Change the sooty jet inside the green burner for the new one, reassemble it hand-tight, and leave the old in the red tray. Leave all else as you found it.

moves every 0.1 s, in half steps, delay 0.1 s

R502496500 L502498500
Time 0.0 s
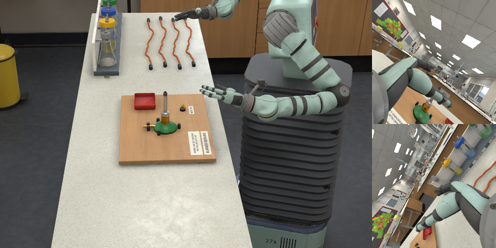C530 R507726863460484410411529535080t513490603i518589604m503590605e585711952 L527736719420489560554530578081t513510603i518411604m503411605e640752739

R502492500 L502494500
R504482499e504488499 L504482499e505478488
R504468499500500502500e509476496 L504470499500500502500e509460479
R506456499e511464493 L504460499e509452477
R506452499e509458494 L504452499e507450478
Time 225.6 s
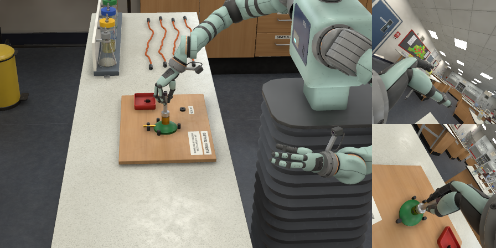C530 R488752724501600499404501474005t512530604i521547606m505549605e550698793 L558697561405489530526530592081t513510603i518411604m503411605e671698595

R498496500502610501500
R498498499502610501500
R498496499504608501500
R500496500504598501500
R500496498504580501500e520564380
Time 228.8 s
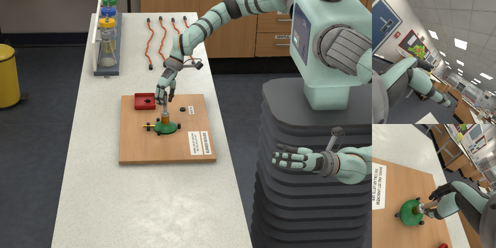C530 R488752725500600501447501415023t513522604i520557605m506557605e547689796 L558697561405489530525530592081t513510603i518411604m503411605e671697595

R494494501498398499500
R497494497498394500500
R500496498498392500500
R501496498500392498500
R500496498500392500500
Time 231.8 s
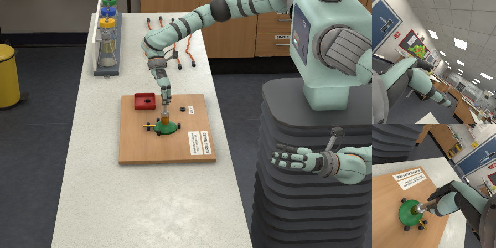C530 R487752725500600501505501400005t513530604i520550605m505548605e540689788 L558697561405489530526530592081t513510603i518411604m503411605e671697595

R503498503500602502500
R504498501500596500500
R505500497498594500500t501512496i499493497m500494497e532522521
R505500495498596500500e542570502
R501498498500602502500
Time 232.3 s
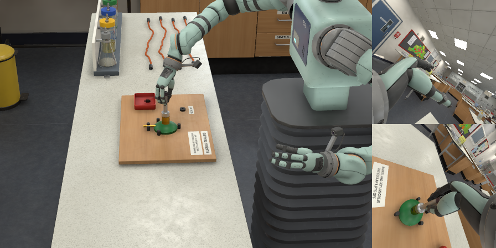C530 R488752725502600500422502438005t512530604i520549605m505548605e549692796 L558697561405489530526530592081t513510603i518411604m503411605e671697595

R501498498501608504500
R500498498501610504500
R500496498500608502500
R498496499500608502500
R498496499502608501500
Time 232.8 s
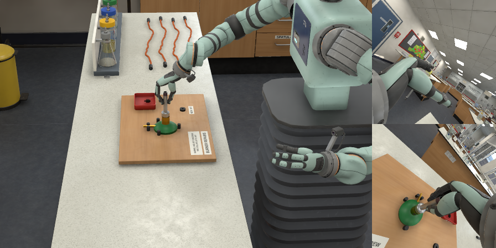C530 R488752724501600499406501535005t512530604i520549605m505548605e550711780 L558697561405489530525530592081t513510603i518411604m503411605e671697595

R500496498502600501500
R500496498502582501500
R500496500502556501500t502507498i499497499m500497499e524546397
R502498500502526501500t500501500i500499500m500499500
Rt500499500i500501500m500501500
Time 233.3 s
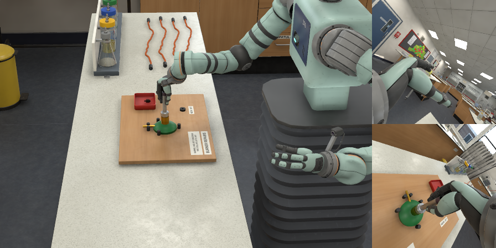C530 R487752724500600499446501584006t512530604i520549605m505548605e553724756 L558697560405489530525530592081t513510603i518411604m503411605e671697595

R500498502502502500500t500498500i500502500m500501500
Rt500498500i500502500m500502500
Rt501497500i500503500m500503500
Ri500503500m500503500
Ri500501500
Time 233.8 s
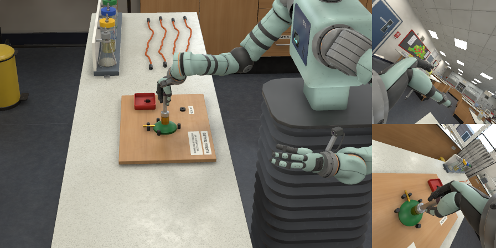C530 R487752724500600500447500585013t512526604i521553605m505552606e554725753 L558697561405489530525530592081t513510603i518411604m503411605e671697595

Rt500499500
Rt500499500m500502500
Ri499500500
Ri499501500
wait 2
R500496502500472500500t501496500i500504500m500503499e499494537
R500496502500442500500
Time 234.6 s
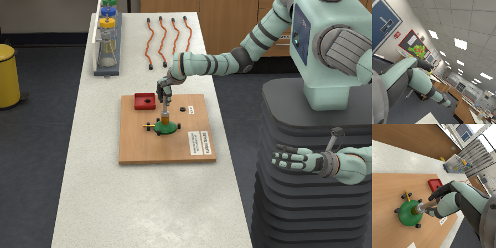C530 R487752724500600500445500583016t512525604i520554605m505554606e554725753 L558697560405489530525530592081t513510603i518411604m503411605e671697595

R501498504498418500500m500502500
R501498506498400499500t500499500i500501500
R501498506500392498500
R503498503500390498500
R500498502498390499500
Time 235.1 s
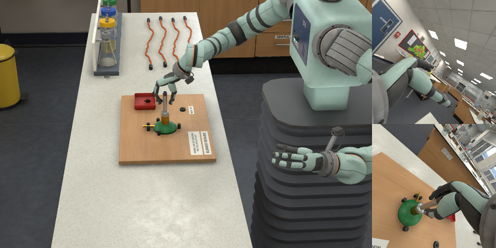C530 R488752724500600501400500501023t513521604i520557605m505557605e552708787 L558697561405489530526530592081t513510603i518411604m503411605e671697595

R500496500498390499500
R500496502498390499500
R499496504498392499500
R495496505498396499500
R495494503498398499500
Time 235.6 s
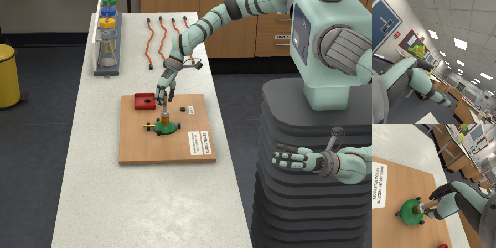C530 R488752725500600502448502415023t513521604i520557605m505557605e547691796 L558697561405489530525530592081t513510603i518411604m503411605e671698595

R496494499496396499500
R497494497496392499500
R500496498498392499500
R500496498500392500500
R500496498500392500500
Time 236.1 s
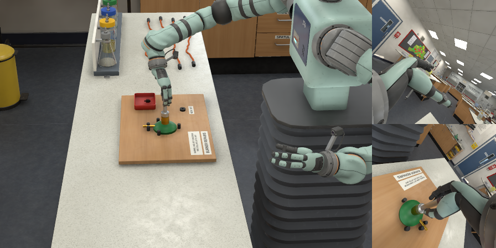C530 R487752725500600500536500407023t513521604i520557605m505557605e538692784 L558697561405489530525530592081t513510603i518411604m503411605e671698595

R500496498502392500500
R500496500502392501500
R500496500502392501500
R500496500502392501500
R500496500504394501500t500503500i500499500m500497500e487484439
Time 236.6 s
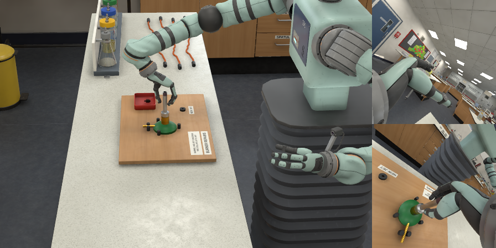C530 R487752724500600498599500484023t513521604i520557605m505557605e526689758 L558697561405489530525530592081t513510603i518411604m503411605e671698595

R500496502504408501500t500505500i500496500m500495500
R500496502502430501500t500505500m500495500
R502498501502460500500t500505500i500496500m500495500
R503498503502486500500t500504500i500496500m500495500
Rt500504500i500496500m500494500
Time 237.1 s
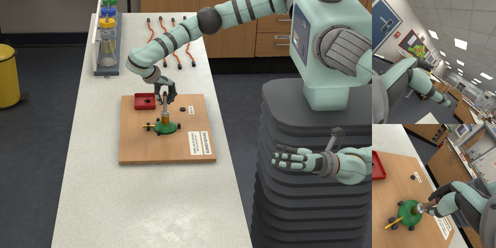C530 R487752724501600500588499547011t513528605i520553605m505550606e524688749 L558697561405489530525530592081t513510603i518411604m503411605e671698595

Rt500504500i500496500m500494500
R500498502t500499500i500495500m500500499
R500498502500504500500t500502500i500499500m500497499
R500498502498526500500t500507498i500499499m500495498
R499498502498552500500t501510497i499498499m500494498
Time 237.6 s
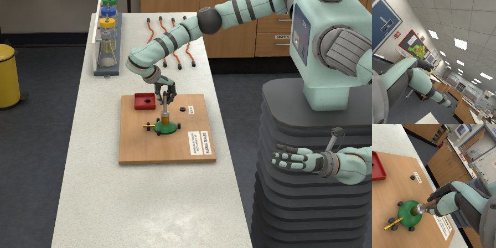C530 R487752724500600500592500539008t513528605i520550605m506548606e524688749 L558697560405489530525530592081t513510603i518411604m503411605e671698595

R499498504500578500500i499497499
R501498504500598500500t502509497i499496499m499493497
R501498504500606500500t502510497m499492496
R501498504500608500500t502511496i499495498
R503498505500608500500
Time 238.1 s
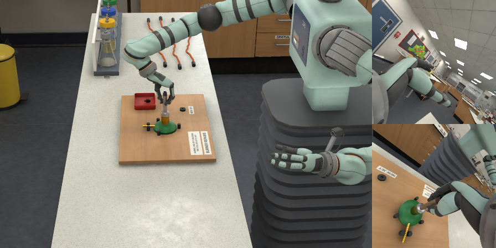C530 R487752724500600501588500452006t512530604i520549605m505547606e527689763 L558697561405489530526530592081t513510603i518411604m503411605e671698595

R503498505498608500500e544508604
R503498503499608502500t503511496
R503498503500608500500
R503498503498608500500
R503498503500608502500
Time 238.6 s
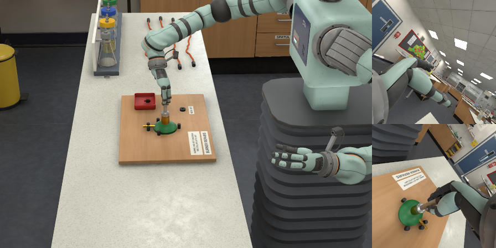C530 R487752725500600501504501400006t512530604i520549605m505547606e540690788 L558697561405489530526530592081t513510603i518411604m503411605e671697595

R502498501500604502500
R504498499498600500500
R506498499498598500500e532522521
R505498497498600500500
R501498498499604502500
